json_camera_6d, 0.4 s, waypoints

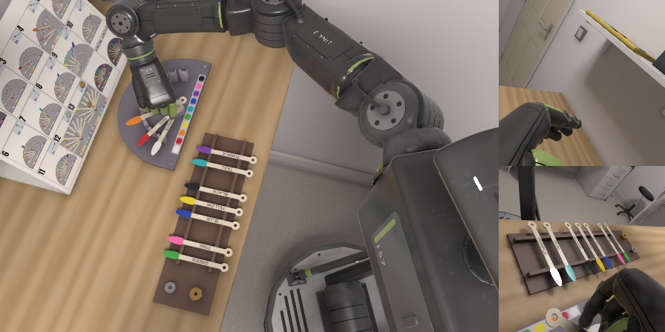R -179 -129 1079, 2 38 92, 38 85 -36, 0, tips 17 35 106, 19 56 107, 7 45 62, -10 42 57, -22 42 51. L -161 328 542, -80 -32 51, 50 -81 29, 96, tips 15 12 123, 21 -106 124, 4 -106 125, -13 -107 122, -28 -104 102. Base. Camera 1035, -1 -37 -93
{"right": {"position": [-0.179, -0.129, 1.079], "rotation": [0.926, -0.355, 0.127, 0.376, 0.854, -0.359], "gripper": 0.000, "thumb": [0.017, 0.035, 0.106], "index": [0.019, 0.056, 0.107], "middle": [0.007, 0.045, 0.062], "ring": [-0.010, 0.042, 0.057], "little": [-0.022, 0.042, 0.051]}, "left": {"position": [-0.161, 0.328, 0.542], "rotation": [-0.326, -0.486, -0.811, 0.505, -0.815, 0.286], "gripper": 0.096, "thumb": [0.015, 0.012, 0.123], "index": [0.021, -0.106, 0.124], "middle": [0.004, -0.106, 0.125], "ring": [-0.013, -0.107, 0.122], "little": [-0.028, -0.104, 0.102]}, "base": [0.000, 0.000, 0.000]}

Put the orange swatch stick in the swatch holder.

{"right": {"position": [-0.202, -0.129, 1.102], "rotation": [0.884, -0.440, 0.156, 0.467, 0.817, -0.338], "gripper": 0.000, "thumb": [0.018, 0.043, 0.102], "index": [0.020, 0.049, 0.103], "middle": [0.007, 0.045, 0.062], "ring": [-0.010, 0.043, 0.056], "little": [-0.021, 0.041, 0.051]}, "left": {"position": [-0.161, 0.328, 0.542], "rotation": [-0.326, -0.486, -0.811, 0.505, -0.814, 0.285], "gripper": 0.096, "thumb": [0.015, 0.012, 0.123], "index": [0.021, -0.106, 0.124], "middle": [0.004, -0.106, 0.125], "ring": [-0.013, -0.107, 0.122], "little": [-0.028, -0.104, 0.102]}, "base": [0.000, 0.000, 0.000]}
